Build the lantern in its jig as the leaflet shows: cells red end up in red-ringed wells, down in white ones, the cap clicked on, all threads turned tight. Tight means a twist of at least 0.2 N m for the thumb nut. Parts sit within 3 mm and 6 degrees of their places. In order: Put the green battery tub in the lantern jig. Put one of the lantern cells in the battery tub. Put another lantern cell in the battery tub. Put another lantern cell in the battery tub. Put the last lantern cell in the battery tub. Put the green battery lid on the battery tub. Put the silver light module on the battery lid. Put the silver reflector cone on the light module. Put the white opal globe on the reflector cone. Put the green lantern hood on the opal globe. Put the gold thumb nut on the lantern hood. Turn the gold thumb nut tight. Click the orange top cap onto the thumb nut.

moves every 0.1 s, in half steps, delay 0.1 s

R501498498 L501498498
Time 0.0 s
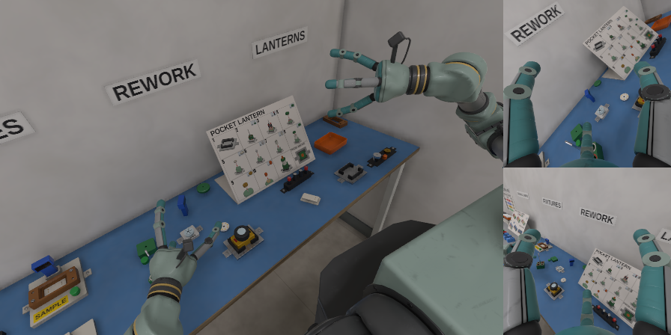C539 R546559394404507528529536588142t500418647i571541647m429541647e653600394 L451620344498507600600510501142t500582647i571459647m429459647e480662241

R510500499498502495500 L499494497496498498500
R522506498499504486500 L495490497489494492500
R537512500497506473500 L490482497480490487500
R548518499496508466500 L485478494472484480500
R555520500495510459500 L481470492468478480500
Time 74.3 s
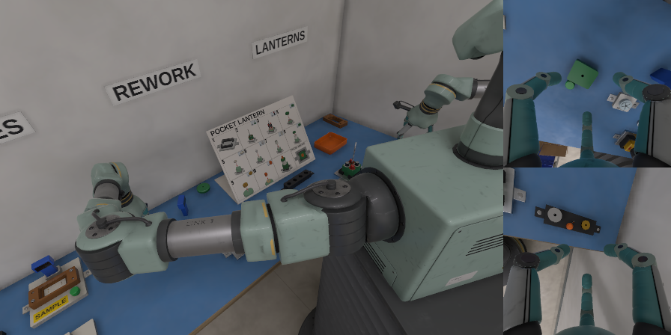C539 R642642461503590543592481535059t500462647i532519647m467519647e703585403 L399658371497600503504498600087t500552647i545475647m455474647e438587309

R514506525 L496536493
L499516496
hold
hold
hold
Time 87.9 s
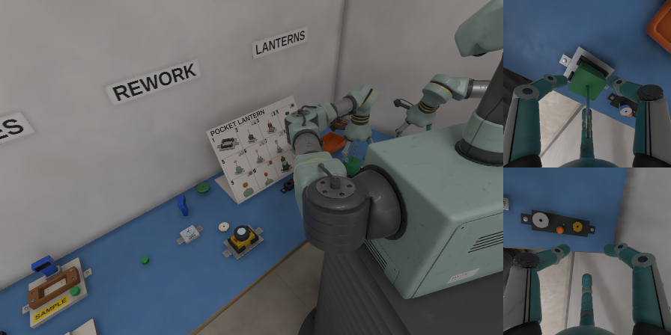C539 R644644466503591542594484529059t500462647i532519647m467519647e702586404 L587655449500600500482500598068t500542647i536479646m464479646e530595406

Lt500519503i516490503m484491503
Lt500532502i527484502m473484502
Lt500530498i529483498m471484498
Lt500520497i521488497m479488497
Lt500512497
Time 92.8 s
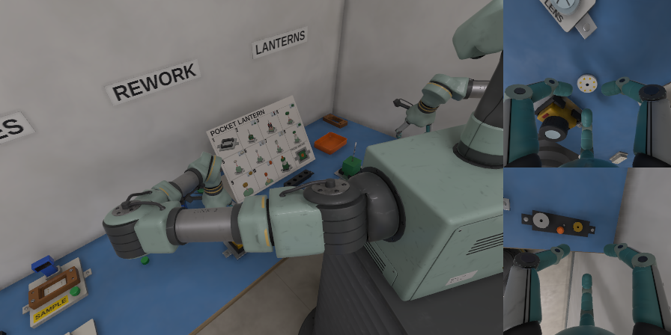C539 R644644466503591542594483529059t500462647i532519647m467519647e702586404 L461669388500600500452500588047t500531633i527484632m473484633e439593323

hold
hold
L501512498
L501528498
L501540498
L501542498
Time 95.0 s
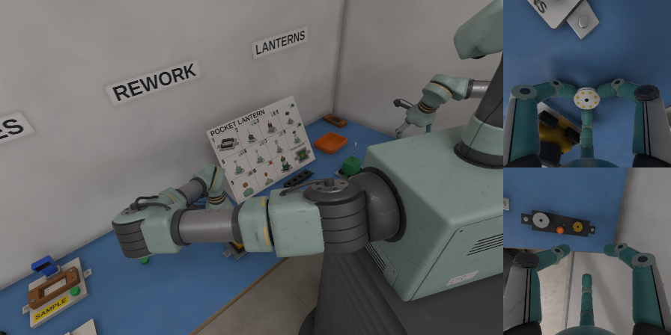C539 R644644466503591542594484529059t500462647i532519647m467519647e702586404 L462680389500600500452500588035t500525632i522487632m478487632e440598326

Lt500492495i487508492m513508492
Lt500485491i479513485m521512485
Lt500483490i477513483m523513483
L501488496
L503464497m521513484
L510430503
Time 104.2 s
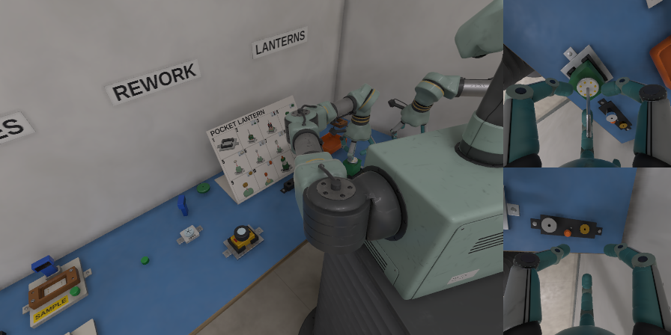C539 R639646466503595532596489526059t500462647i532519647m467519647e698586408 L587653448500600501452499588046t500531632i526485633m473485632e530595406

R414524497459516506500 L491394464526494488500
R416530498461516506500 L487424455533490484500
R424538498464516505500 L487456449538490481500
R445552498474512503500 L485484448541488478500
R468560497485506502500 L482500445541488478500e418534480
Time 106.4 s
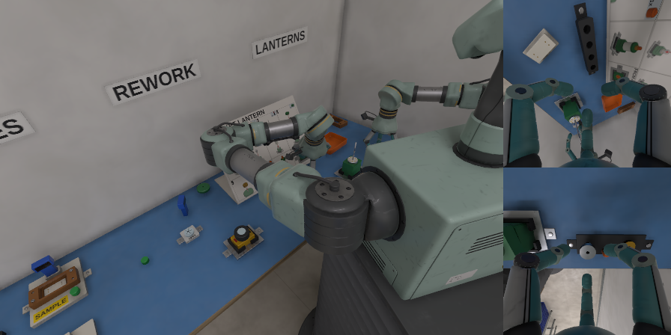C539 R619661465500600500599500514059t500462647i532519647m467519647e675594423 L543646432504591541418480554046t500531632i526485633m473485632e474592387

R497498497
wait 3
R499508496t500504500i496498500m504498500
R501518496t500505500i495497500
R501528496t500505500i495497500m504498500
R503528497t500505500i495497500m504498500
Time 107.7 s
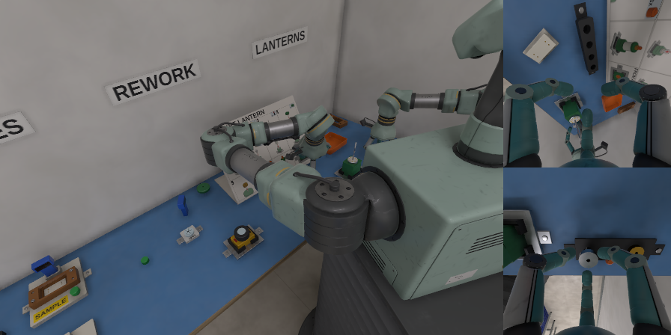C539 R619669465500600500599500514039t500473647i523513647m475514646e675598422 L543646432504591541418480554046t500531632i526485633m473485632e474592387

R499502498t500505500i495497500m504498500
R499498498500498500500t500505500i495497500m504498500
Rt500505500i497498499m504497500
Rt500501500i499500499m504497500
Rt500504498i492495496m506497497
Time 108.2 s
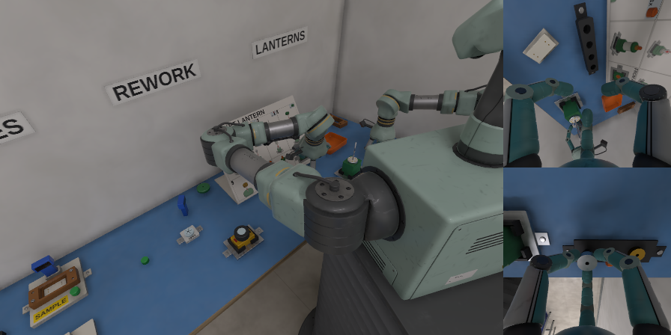C539 R619670465500600500599500515027t500479647i518510648m480512647e674598422 L543646432504591541418480554046t500531632i526485633m473485632e474592387

Rt500508496i487492494m510494495
Rt500510495i486492493m511494494
R499484498t500509496
R499458496
R486426490i487492494
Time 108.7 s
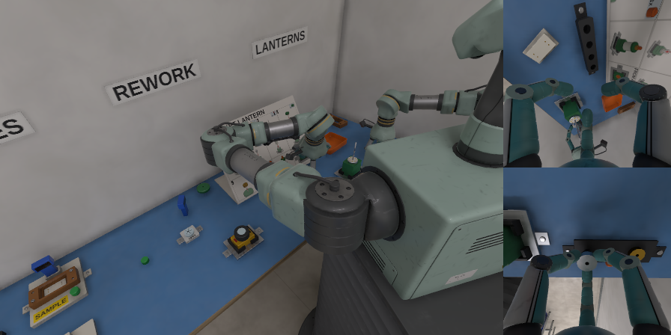C539 R619670465500600500599500515025t500480646i517510647m481511646e674598422 L543646432504591541418480554046t500531632i526485633m473485632e474592387

R466402479
R442390468
R426388459500502500500
R417390455
R415392452
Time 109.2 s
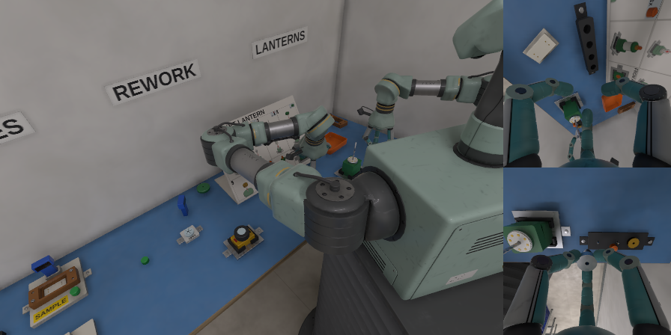C539 R612651461500600500599500515025t500480646i517510647m481511646e672588425 L543646432504591541418480554046t500531632i526485633m473485632e474592387

R415392452
R415392452
R421404454
R432426461
R450464470
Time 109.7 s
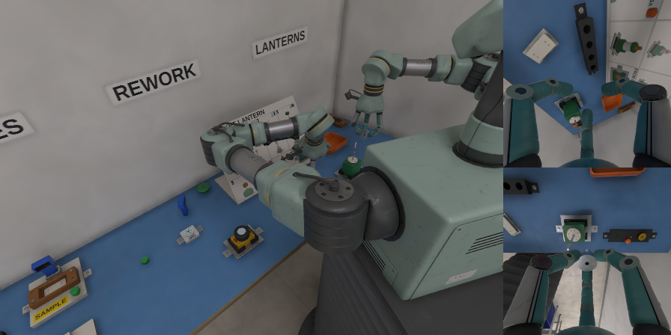C539 R594630452500600501599500514025t500480646i517510647m481511646e660576429 L543646432504591541418480554046t500531632i526485633m473485632e474592387

R470506481
R486528490
R497528495
hold
R501504498
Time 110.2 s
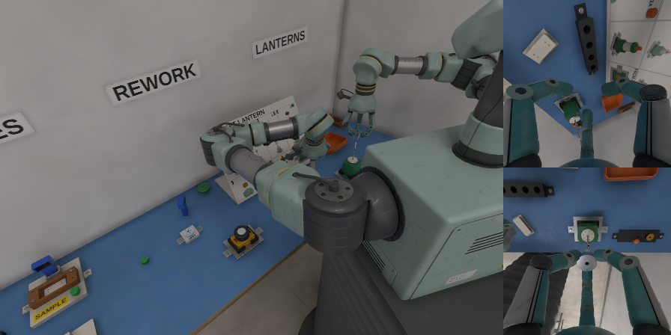C539 R587629448500600500599500514025t500480646i517510647m481511646e655575430 L543646432504591541418480554046t500531632i526485633m473485632e474592387

hold
Ri488491493
hold
hold
hold
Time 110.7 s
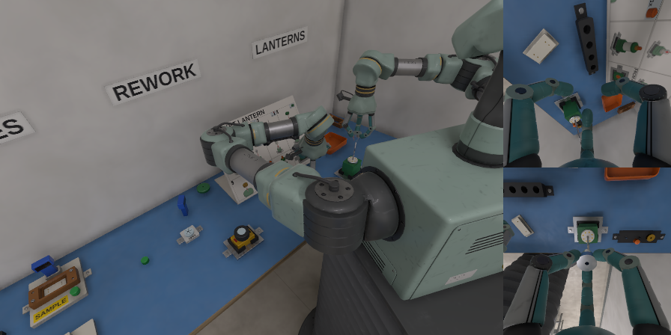C539 R587630449500600500599500514025t500480646i517509647m481511646e655576430 L543646432504591541418480554046t500531632i526485633m473485632e474592387

hold
hold
R503496497
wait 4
R501500498
R502504499
R504510499
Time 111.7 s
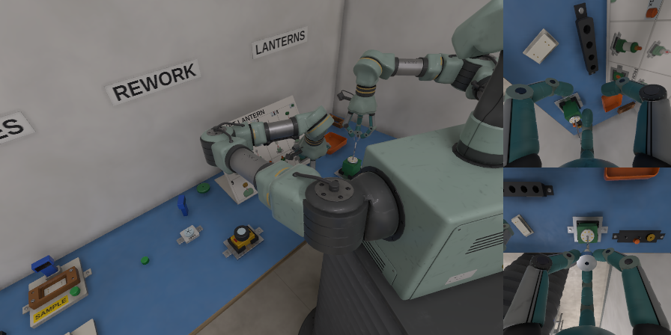C539 R587630448500600500599500515025t500480646i517509647m481511646e655576430 L543646432504591541418480554046t500531632i526485633m473485632e474592387

R502512499
R502512499
R501512498
R501510498
hold
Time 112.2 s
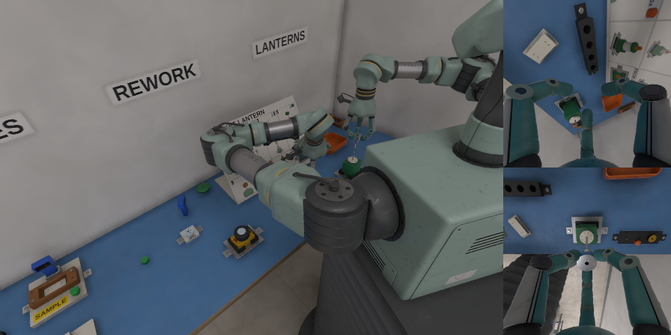C539 R588632449500600500599500514025t500480646i517509647m481511646e656577430 L543646432504591541418480554046t500531632i526485633m473485632e474592387

hold
hold
hold
R501520496e495528503
R501546496t500509496i488492494e497542503
R501570496
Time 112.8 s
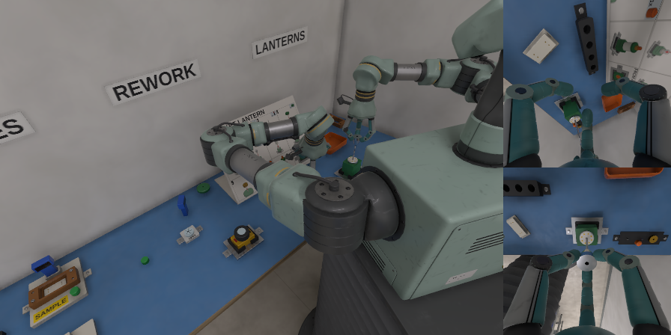C539 R588636449500600500599500515025t500480646i517509647m481511646e656581430 L543645432504591541418480554046t500531632i526485633m473485632e474592387

R501582498
R501578498
R501566498
R501542498
hold
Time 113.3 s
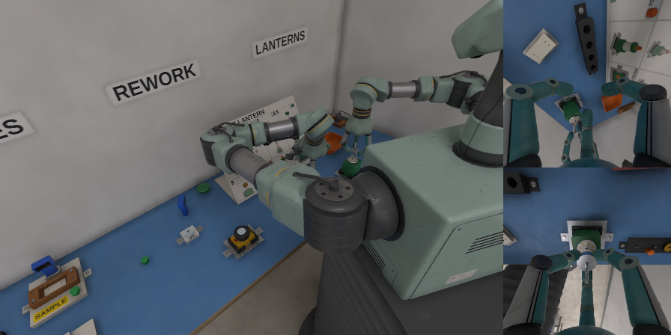C539 R588651449500600500599500514025t500480646i517509647m481511646e656589430 L543646432504591541418480554046t500531632i526485633m473485632e474592387

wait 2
Rt500507497i490494495m508495496
Rt500503499i497498499m503498499
Rt500499500i501500500m499500500
Rt500498500i502501500m498501500
Rt500497500i503501500m497502500 L501498498
Rt500496500i504502500m497502500
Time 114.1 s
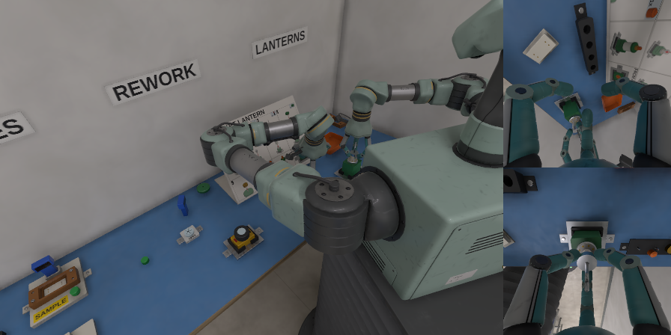C539 R588652449500600500599500514028t500478646i518510647m480512646e656591430 L543646432504591541418480554046t500531632i526485633m473485632e474592387

Rt500494500i507504500m495503500
Ri505503500m498501500
hold
R501488498
R501466498
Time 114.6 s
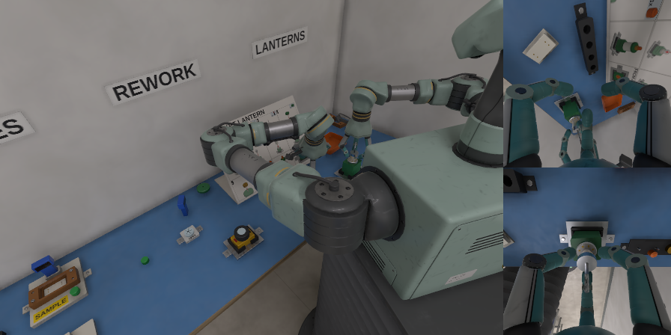C539 R588652449500600500599500514040t500472646i525514647m476514646e656591430 L543646432504591541418480554046t500531632i526485633m473485632e474592387

R501438496506506502500
R500414494511516505500
R502406494518526509500
R502412494521532514500
R502426492523534516500
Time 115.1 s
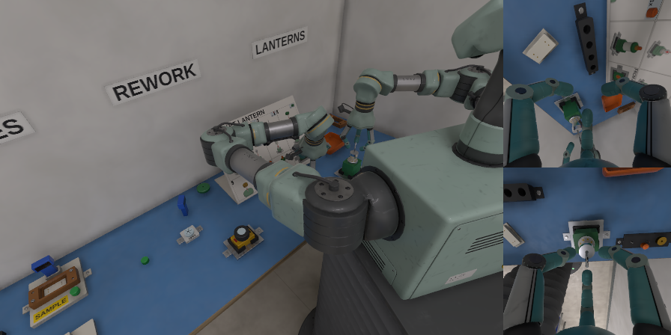C539 R588640449498600506600502507040t500472646i525514647m476514646e658584430 L543646432504591541418480554046t500531632i526485633m473485632e474592387

R502440494524536517500
R502450494524536519500
R502454494522536518500
R502458492521534520500e518506495
R502460492521534522500
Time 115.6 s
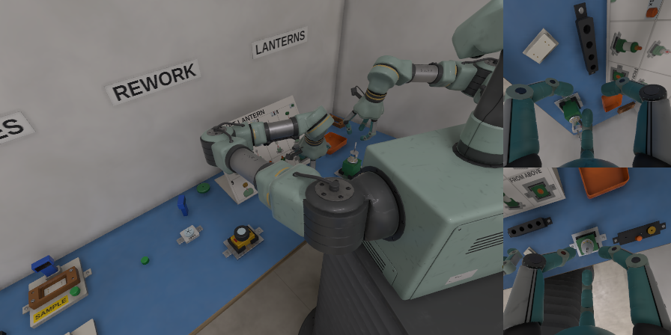C539 R588628448489596524597515483040t500472646i525514647m476514646e664581428 L543646432504591541418480554046t500531632i526485633m473485632e474592387

R502464492520534524500
R502466494520534526500
R500470494520532526500
R502470494519532528500
R502470494519530528500
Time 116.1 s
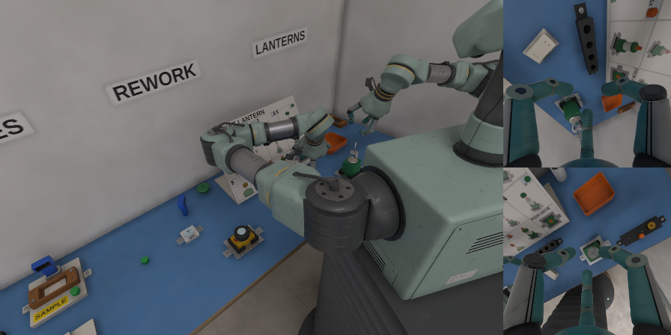C539 R588620448481588543585537463040t500472646i525514647m476514646e668582426 L543646432504591541418480554046t500531632i526485633m473485632e474592387

R502472494517530529500e514502493
R500476494516526527500e512494495
R500480494513522522500e511492497
R500484494510514517500e507492496
hold
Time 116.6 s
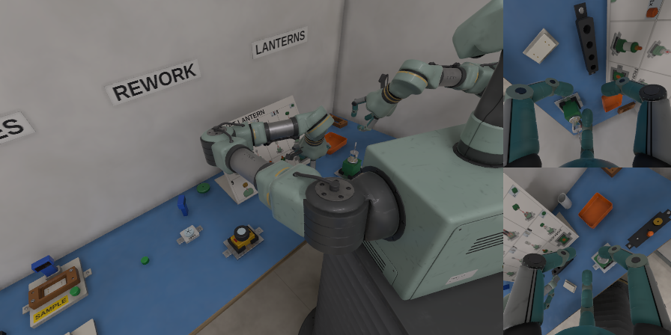C539 R588615448475579557569556453040t500472646i525514647m476514646e670582425 L543646432504591541418480554046t500531632i526485633m473485632e474592387

R501496498501504504500
hold
hold
hold
B500500501
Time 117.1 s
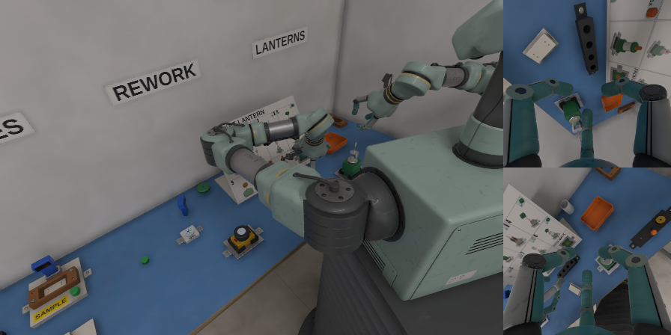C539 R588614448474576559565559452040t500472646i525514647m476514646e671581425 L543646432504591541418480554046t500531632i526485633m473485632e474593387

B500498507
B500496518
B500493530
B500491540
B500489550
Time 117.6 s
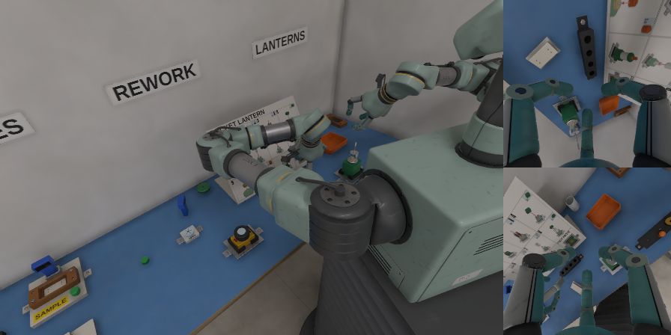C539 R582614448470576557568559456040t500472646i525514647m476514646e668581429 L538646430502591541415480549046t500531632i526485633m473485632e472593382

B501487559
B501485566
B501483572
B501483577
B501482580
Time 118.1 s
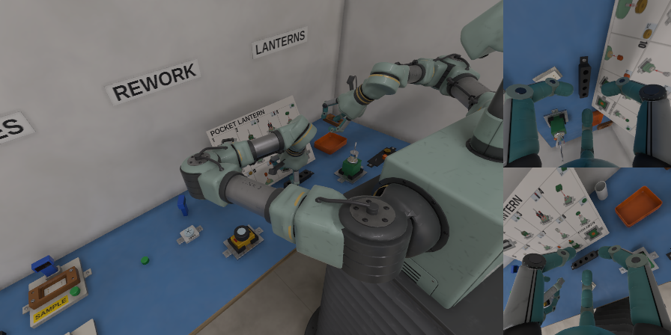C539 R559614447458576549576559473040t500472646i525514647m476514646e648581447 L521646419492591541406480528046t500531632i526485633m473485632e468593359

B501482582
B501481582
B501482580
B501483577
B501484572
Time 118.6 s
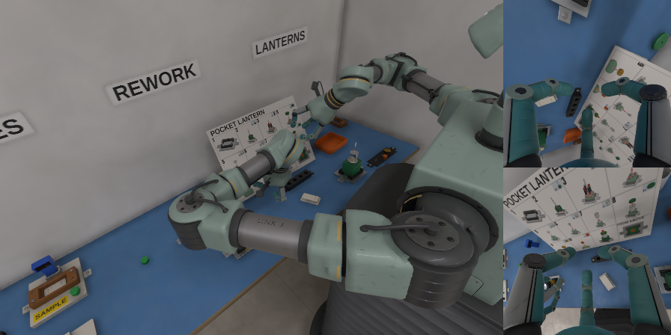C539 R532614437446576534581559496040t500472646i525514647m476514646e617581464 L503646399481591537402480499046t500531632i526485633m473485632e470593326

B501485566
B501487559
B501489550
B500491540
B500493530
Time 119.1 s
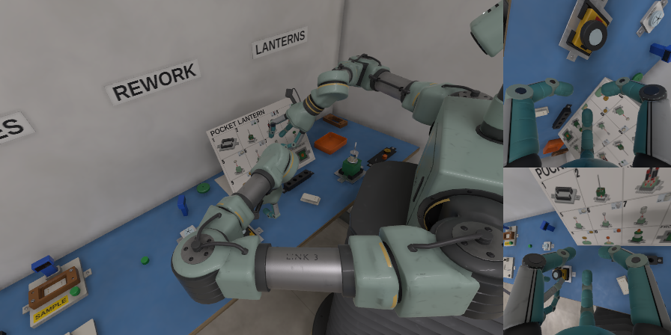C539 R514614425439576522579559514040t500472646i525514647m476514646e589581470 L494646382473591532405480478046t500531632i526485633m473485632e478593302

R503496496 B500495519
hold
hold
hold
hold
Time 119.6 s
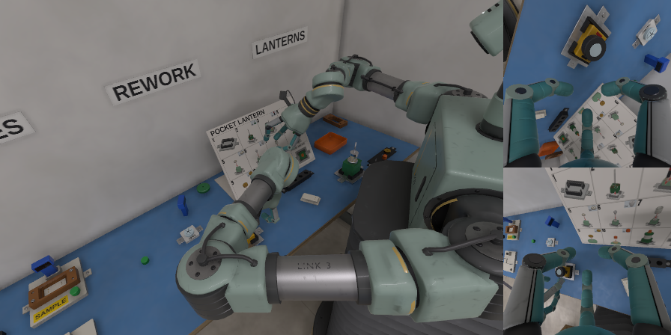C539 R511614422438576519579559517040t500472646i525514647m476514646e582581470 L493646378472591530406480473046t500531632i526485633m473485632e481593296

R513500505494508501500t500491500i507505499m492505500
R528504513487516500500t500483500i514509499m485509500
R545506525480524501500t500482500i516510500m484509500
R556510533476532501500
R560510537471536501500i506503500m494503500
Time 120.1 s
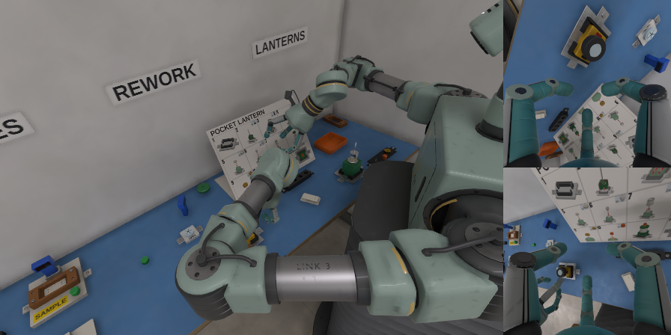C539 R515615425440578519580560506072t500455647i538522647m462522646e585582472 L493646378472591530406480474046t500531632i526485633m473485632e481593296

R564512540470540499500
R562512541470540499500
R563512543473542500500
R559512545475542499500
R558510547477542498500
